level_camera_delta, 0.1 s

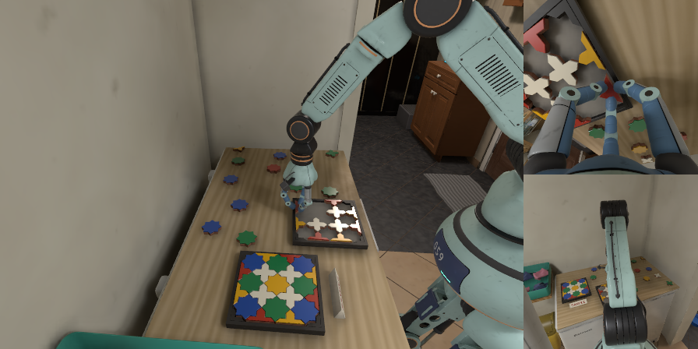R 102 532 690, -1 100 -1, -45 0 89, 14, tips 0 -14 147, 12 7 146, -15 9 147. Base. Camera 591, -1 52 85, 100 1 0

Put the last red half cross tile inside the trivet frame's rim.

R500501500501500499486t500506497i496497498m507494497 B500500500
